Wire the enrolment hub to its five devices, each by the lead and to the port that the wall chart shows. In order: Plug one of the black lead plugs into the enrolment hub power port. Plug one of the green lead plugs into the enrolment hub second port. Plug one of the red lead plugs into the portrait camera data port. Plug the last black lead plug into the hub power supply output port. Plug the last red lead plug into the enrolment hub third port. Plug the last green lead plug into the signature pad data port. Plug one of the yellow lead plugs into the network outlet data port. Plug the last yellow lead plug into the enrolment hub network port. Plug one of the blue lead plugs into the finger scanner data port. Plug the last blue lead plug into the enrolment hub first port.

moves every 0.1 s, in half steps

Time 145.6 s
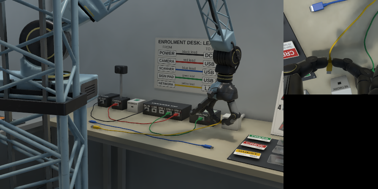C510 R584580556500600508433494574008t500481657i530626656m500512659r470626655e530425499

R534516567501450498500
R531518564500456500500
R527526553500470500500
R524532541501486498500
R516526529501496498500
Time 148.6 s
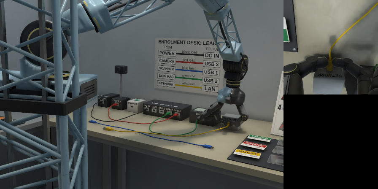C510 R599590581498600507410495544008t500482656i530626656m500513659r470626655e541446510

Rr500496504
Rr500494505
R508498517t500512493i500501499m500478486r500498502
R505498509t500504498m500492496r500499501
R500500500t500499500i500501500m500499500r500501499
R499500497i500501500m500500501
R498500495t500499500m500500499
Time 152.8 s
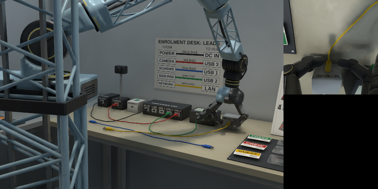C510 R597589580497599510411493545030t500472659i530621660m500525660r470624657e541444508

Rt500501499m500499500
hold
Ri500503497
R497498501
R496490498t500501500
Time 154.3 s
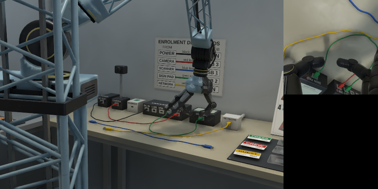C510 R561578576495600507400495494028t500473658i530619662m500524660r470625657e529424501

R370502498500444500500
R370502498497446501500
R373504497499446502500
R372506499500444500500
R373506497500444500500
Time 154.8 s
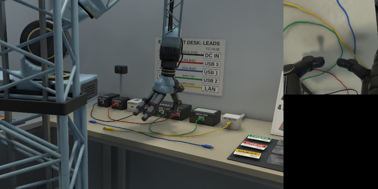C510 R523579575494600503419497441028t500473658i530619662m500524660r470625657e521416506

R373506497500444500500
R373508497500446500500
R371508496500446500500e476490546
R373510497500446500500e474494550
R382512497501452503500e470496559
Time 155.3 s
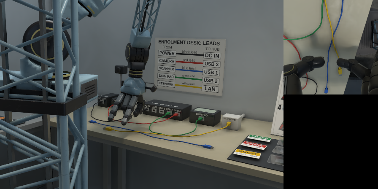C510 R489581574495600500458498409028t500473658i530619662m500524660r470625657e513412518

R394516498501462503500e466498568
R414522498500478500500e468502569
R434526497500490500500e470508563
R453520497e478508547
R471514496499500502500e486504533
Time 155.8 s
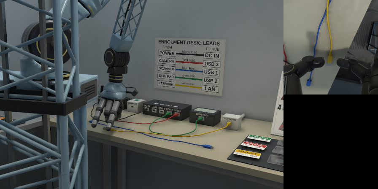C510 R471587573494600500472498404028t500473658i530619662m500524660r470625657e504412535

R487506499
hold
R500500500
hold
R500502500
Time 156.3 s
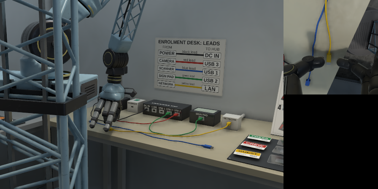C510 R470588573494600500471498404028t500473658i530619662m500524660r470625657e503412537

R500508500500498500500
R500518500500494500500
R501526503500492500500
R501532503500492500500
R499530502
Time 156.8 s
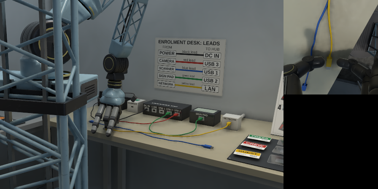C510 R470594573493600499477498403028t500473658i530619662m500524660r470625657e504416542

R500524500
R500516500
R501510498
R500504500
hold
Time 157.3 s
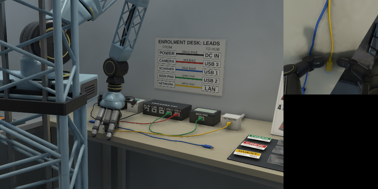C510 R470597574494600500477498403027t500474657i530619662m500524660r470625657e504419546

Rt500500501
hold
Rt500501501m500499500
Rt500504500m500495500
hold
Rt500504500m500495500
Rt500503501m500495500
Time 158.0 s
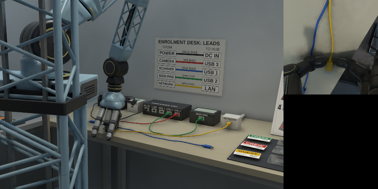C510 R470597574494600500477498403020t500477657i530619662m500520660r470625657e504419546

Rt500503501
Rm500495500
Rt500504500m500495500
Rt500504500m500495500
Rt500499500m500499500
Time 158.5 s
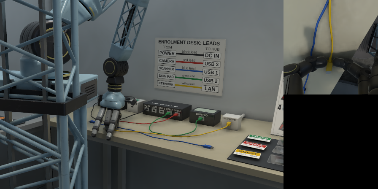C510 R470597574494600500477498403011t500480658i530619662m500514660r470625657e504419546

Rt500505497i500504497m500489494r500496503
Rt500512493i500501500m500479486r500493506
Rt500518489i500496503m500473480r500493506
Rt500516491i500491507m500477484r500492506
Rt500516492i500491507m500477486r500492506
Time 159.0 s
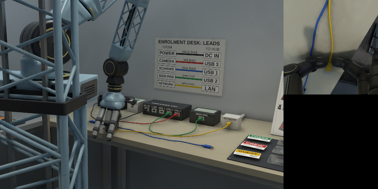C510 R470597573494600499477498403008t500481657i530614666m500512659r470617663e504419546

Rt500512495i500493505m500482490r500492506
Rt500509496i500495503m500486493r500492505
Rt500511495i500497502m500483490r500492505
Rt500513494m500480488r500492505
Rt500514493i500507495m500478487r500509494
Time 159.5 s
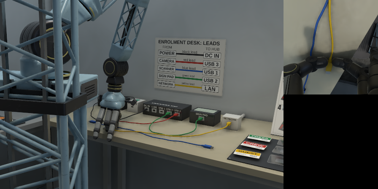C510 R470597573494600499477498403008t500481657i530607671m500512660r470605671e504419546

Ri500510493r500517488
hold
Ri500510492m500478486r500513489
Ri500508493
Ri500508493
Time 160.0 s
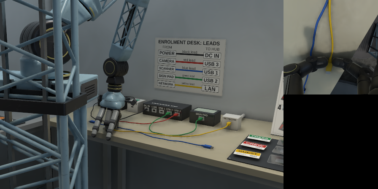C510 R470597573494600499477498403008t500481657i530621661m500512660r470625656e504419546

Ri500507494
hold
hold
hold
R500492500
R500482500
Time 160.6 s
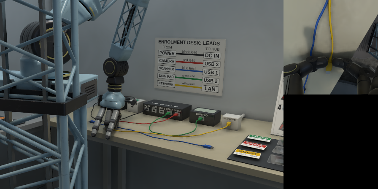C510 R470596573494600499477498403008t500481657i530626655m500512660r470626655e504419546

R500462500
R500444500
R500424500e495450421
R503414503500504500500e497450407
R515426520500522500500
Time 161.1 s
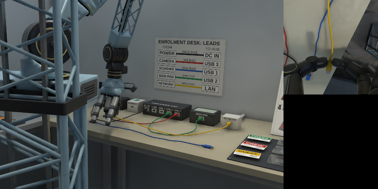C510 R470580574494600500475498403008t500481657i530626656m500512660r470626655e501407530

R531450539499542502500
R542472555499556502500
R545484557501560503500
R544490554501560503500
R544494554500560500500
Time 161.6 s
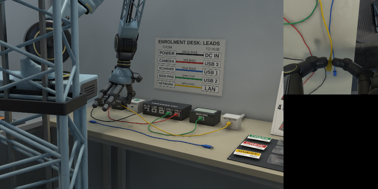C510 R479572585493600502438497422008t500481657i530626656m500512660r470626655e502405525

R543498556500558500500
R542502555502558501500
R544508554502560501500
R544514554503560499500
R543520556501558498500
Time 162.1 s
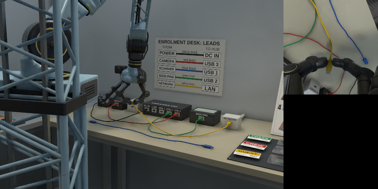C510 R490573600494600506406496467008t500481657i530626656m500512660r470626655e501408532

R542524555501558498500
R543528556503558499500
R542530553503558499500
R541532551501554498500
R538532549501548498500
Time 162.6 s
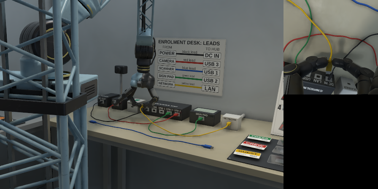C510 R503581616498600508403496525008t500481657i530626656m500512660r470626655e499415546

R532534547501534498500
R526536540501518498500
R519532528
R510520517
R506508507503500499500
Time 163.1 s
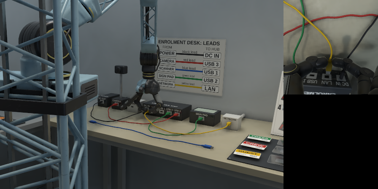C510 R509589625499600508409496541008t500481657i530626656m500512660r470626655e500424555

hold
R500500500
hold
hold
hold
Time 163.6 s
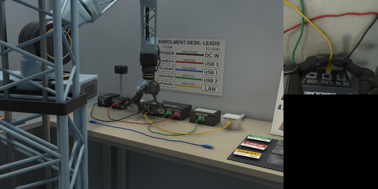C510 R509589625500600509409496541008t500481657i530626656m500512660r470626655e500424556

R505500504498500499500
R507500509
R509500515
R510500513
R507502509
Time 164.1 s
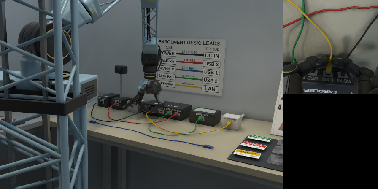C510 R511589628500600508409497541008t500481657i530626656m500512660r470626655e501425556

R506504507
R503504508
R504502506
R504500506
R504498506
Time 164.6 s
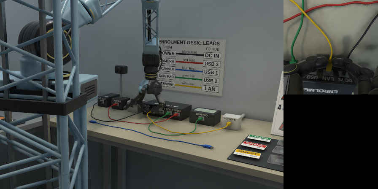C510 R512590630500600508409497541008t500481657i530626656m500513660r470626655e502427557

R505498509
R506498511
R508498512
R508500512
R508500512
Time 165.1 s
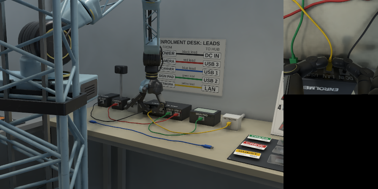C510 R513590631500600508409497541008t500482657i530626656m500513660r470626655e502428558

R509500515
R510500517
R510500517
hold
hold
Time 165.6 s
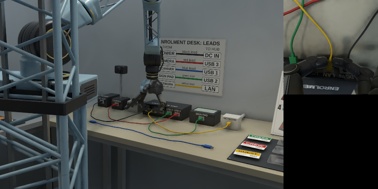C510 R514590632500600508409496541008t500482657i530626656m500513660r470626655e503428558

R509498515501500498500
Rt500510495m500483490
R506500511t500504498m500494497
R504500506t500499500m500499500
R501500503m500501500
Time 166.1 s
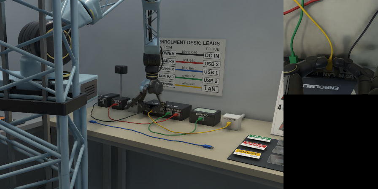C510 R514590633501600509409497541010t500481657i530626656m500514660r470626655e502428558

R500500500t500499500
R498500495t500499500
R498500495t500497499m500502499
Rt500492500m500508499
R499500497t500491500i500499501m500511499r500499501
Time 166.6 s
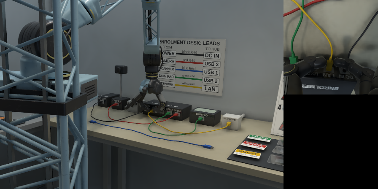C510 R513590632501600509409497541020t500476657i530626656m500519660r470626655e502427558

Rt500495501m500508500
Rt500499501
Rr500499501
R498492499m500500501
R497482497t500501500
R495464491
